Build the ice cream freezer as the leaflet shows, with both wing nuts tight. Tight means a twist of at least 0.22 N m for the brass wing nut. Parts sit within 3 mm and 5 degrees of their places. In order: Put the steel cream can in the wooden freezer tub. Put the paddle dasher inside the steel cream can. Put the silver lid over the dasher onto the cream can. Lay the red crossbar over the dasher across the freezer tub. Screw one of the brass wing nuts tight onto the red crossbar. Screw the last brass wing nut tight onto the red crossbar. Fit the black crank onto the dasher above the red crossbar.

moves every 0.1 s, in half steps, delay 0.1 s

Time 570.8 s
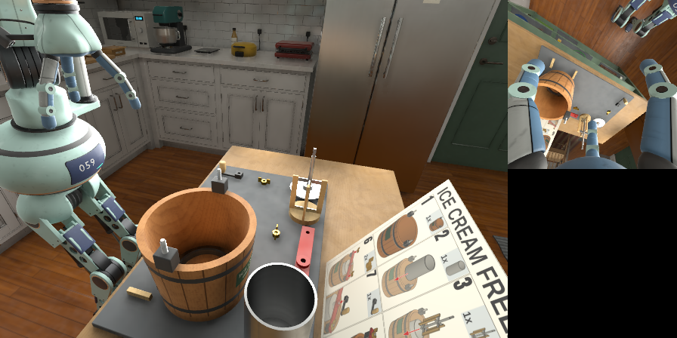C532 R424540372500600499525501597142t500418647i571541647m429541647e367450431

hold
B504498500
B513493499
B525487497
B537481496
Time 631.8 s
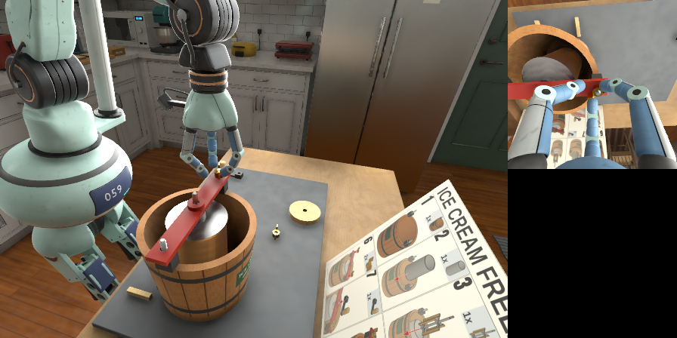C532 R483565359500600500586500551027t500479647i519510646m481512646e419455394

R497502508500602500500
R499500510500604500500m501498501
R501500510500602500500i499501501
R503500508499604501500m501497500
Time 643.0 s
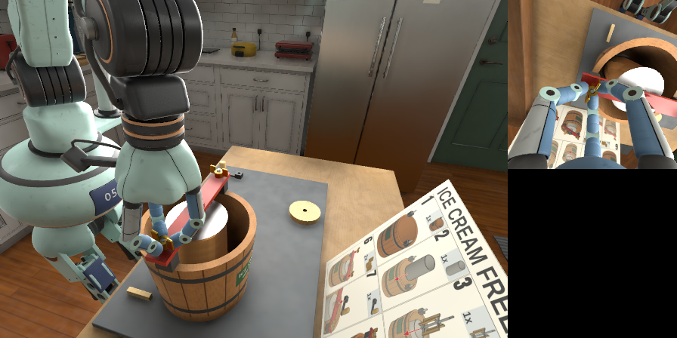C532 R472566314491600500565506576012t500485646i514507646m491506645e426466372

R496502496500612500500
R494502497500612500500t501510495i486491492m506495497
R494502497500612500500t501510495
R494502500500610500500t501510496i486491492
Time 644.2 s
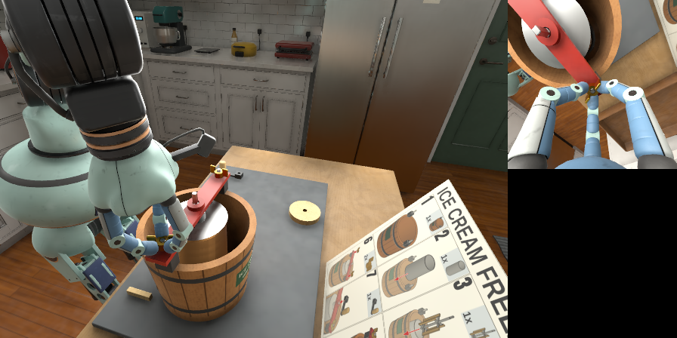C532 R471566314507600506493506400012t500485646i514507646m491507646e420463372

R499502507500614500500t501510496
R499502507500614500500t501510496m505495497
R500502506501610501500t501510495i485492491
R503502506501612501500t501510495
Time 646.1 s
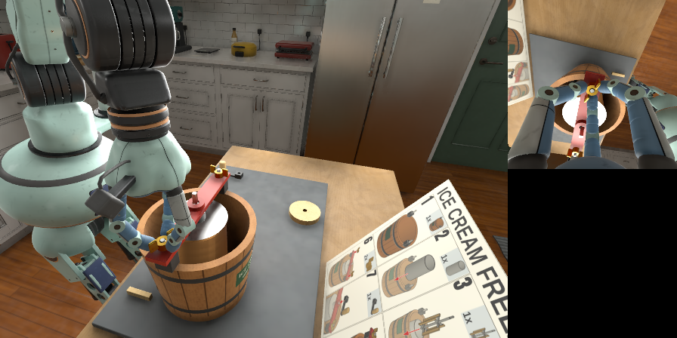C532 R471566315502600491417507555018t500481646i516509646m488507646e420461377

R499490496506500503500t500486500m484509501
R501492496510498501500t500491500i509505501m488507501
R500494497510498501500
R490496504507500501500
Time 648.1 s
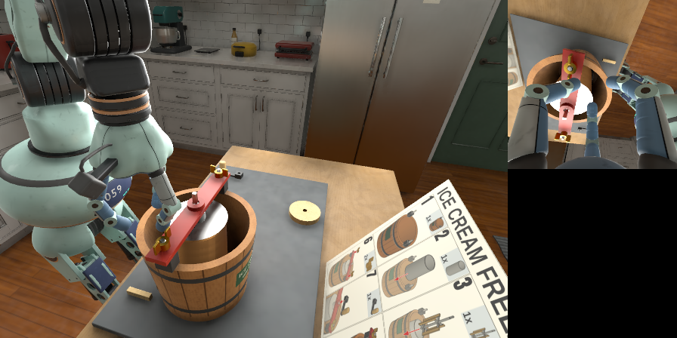C532 R466564323500600500416500555045t500472645i528516647m473515647e417458380

R523502483
R517502477t500495501
R511502472t500494502
R501500470t500493502
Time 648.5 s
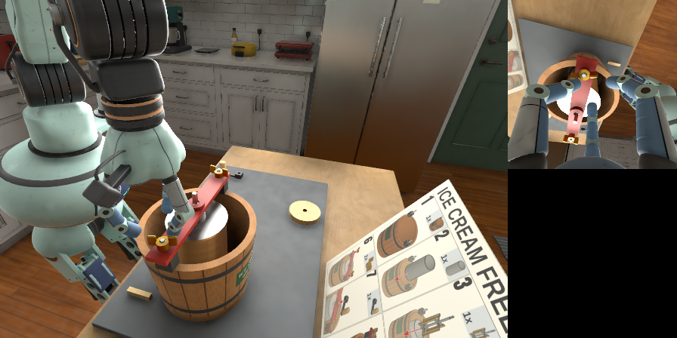C532 R469564319500600500416500555046t500471646i528516647m473515647e420461377

R490500470t500494502
R480500477t500495501
R475500483
R472500491t500500499
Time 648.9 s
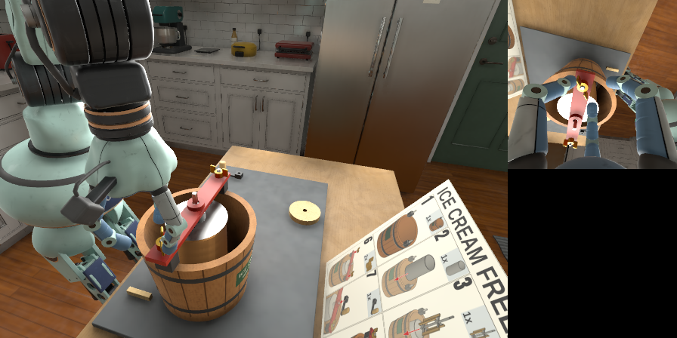C532 R466564314500600500416500554051t500464648i528516647m473515647e419461375

R470500501t500502499
R473500513t500504499
R479500518t500505499
R484500524t500506499
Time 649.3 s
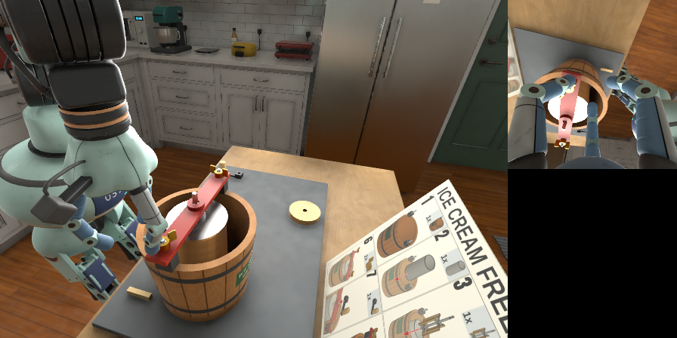C532 R461564316500600500416500555051t500463647i528516647m473515647e416459377

R491500528t500506499
R501500530t500507498
R513500527
R521500521t500504499
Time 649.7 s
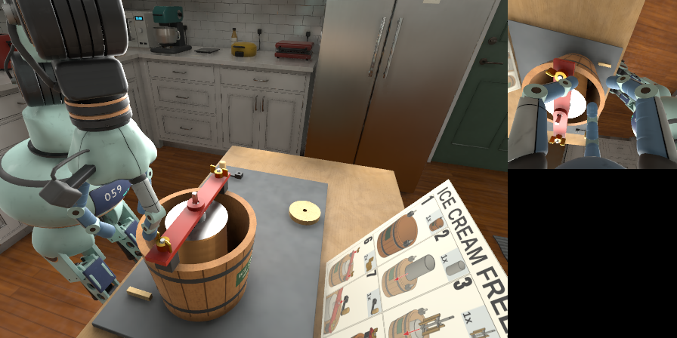C532 R460564321500600500416500555047t500469646i528516647m473515647e415457380

R525500514
R528500506
R528502494t500498501
R525502486t500496501
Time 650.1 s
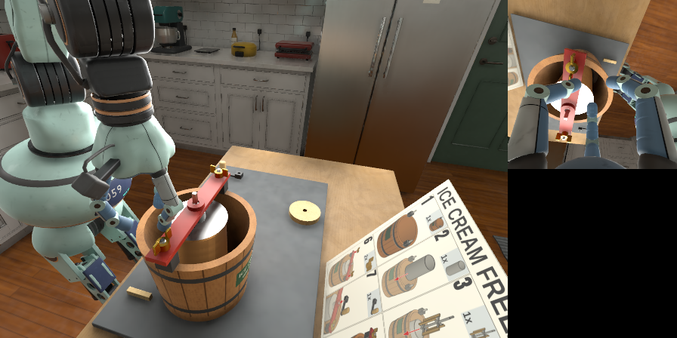C532 R466564323500600500416500555044t500473645i528516647m473515647e417458380

R521502482
R514502475t500494502
R506500469t500493502
R494500469t500492502
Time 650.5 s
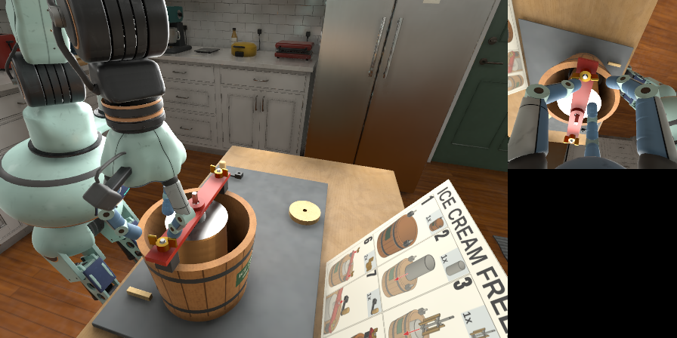C532 R469564319500600500416500554046t500471646i528516647m473515647e420461376

R484500473
R477500480t500496501
R475500489
R472500497t500501500
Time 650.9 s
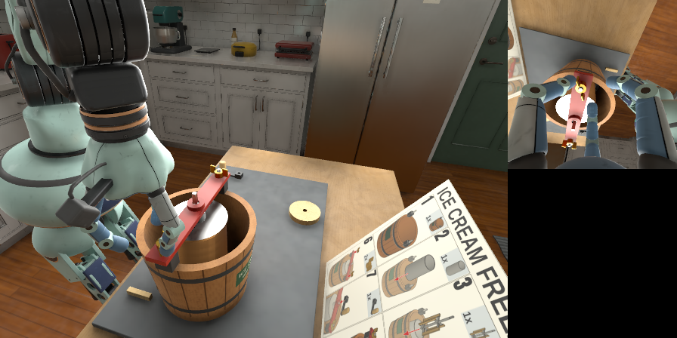C532 R466564314500600500416500554050t500464648i528516647m473515647e419461375

R472500506
R476500516t500504499
R480500523t500505499
R490500527t500506498
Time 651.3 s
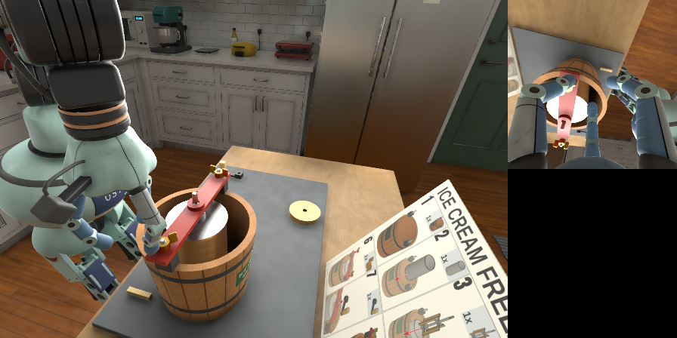C532 R461564316500600500416500555051t500463648i528516647m473515647e416459377

R497500528t500507498
R506500528
R517500525t500505499
R524500518
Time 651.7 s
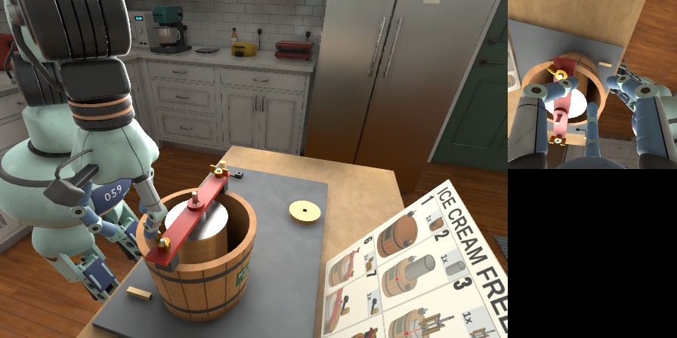C532 R461564322500600500416500555046t500470646i528516647m473515647e415457381

R527500510
R528500500t500499500
R528502492t500497501
R524502482t500496501
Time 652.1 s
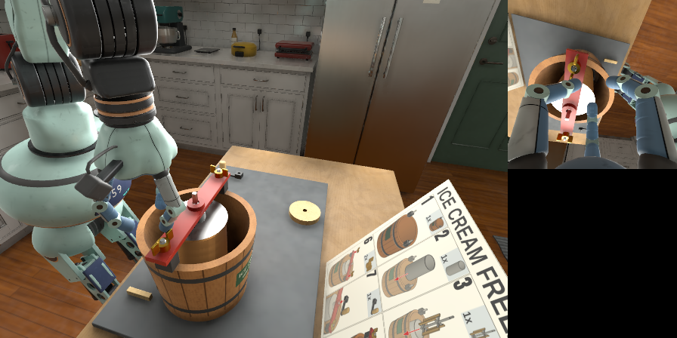C532 R467564323500600500416500555044t500473645i528516647m473515647e418459380

R518502476t500495502
R509500472t500493502
R500500472t500492502
R489500472
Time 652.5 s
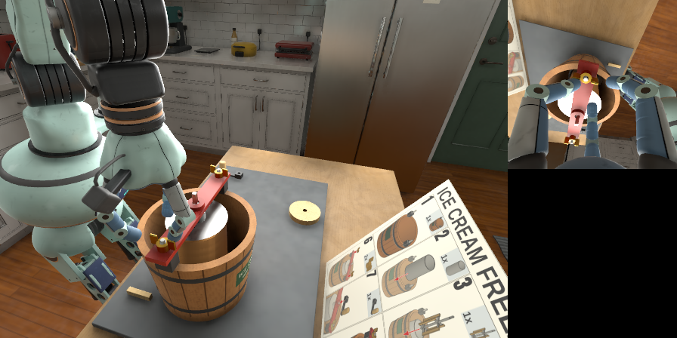C532 R469564319500600500416500554046t500470646i528516647m473515647e420461377

R480500475t500495501
R476500484
R475500491
R482488496t500502500
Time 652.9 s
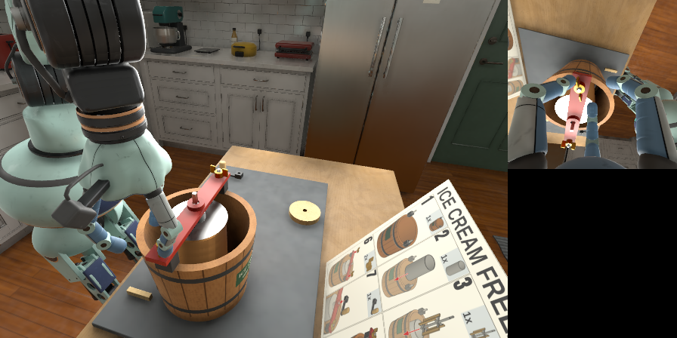C532 R466564314500600500416500554051t500463648i528516647m473515647e419461375

R497478500500494500500t500504500
R528482503500452500500t500505499
R551494503500416500500
R541500501500436500500
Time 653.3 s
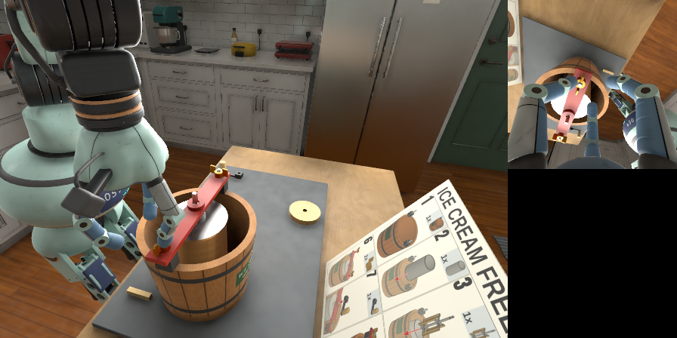C532 R468561314500600500406500533048t500467647i528516647m473515647e418461375

R514500500501476499500
hold
hold
R501500501499454499500t500506500i495497500m505497500
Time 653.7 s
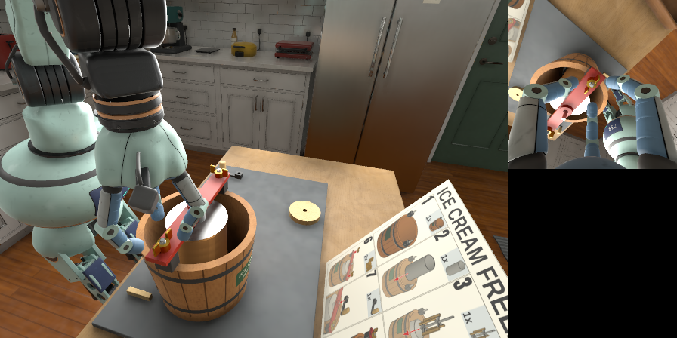C532 R471561314500600500401500514048t500468647i528516647m473515647e421462374

R501500501499408499500t500504499i496498499m504498499
R501500501500392500500t500514495i483491493m517491493
R501500501500388500500t500505500i496498500m504498500
R501500501500388500500t500502501i498499501
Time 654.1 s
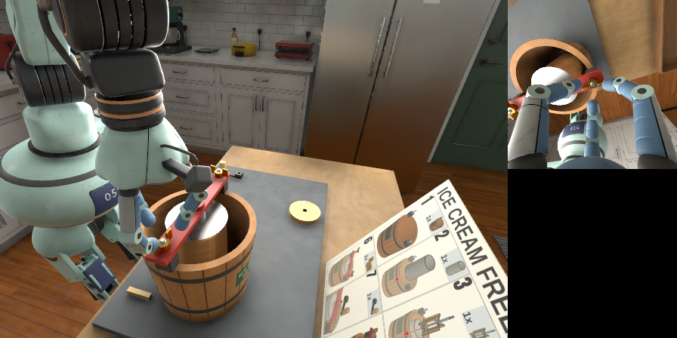C532 R472561315500600500419500442024t500478644i517510643m484510643e421462375

R500500503500390500500t500499502i502501503m498501503
R497500503501390499500t500504498i495497498m505497498
R497500503501388499500t500517493i479488489m521488489
R497500503499390499500t500504499i495497498m505497498
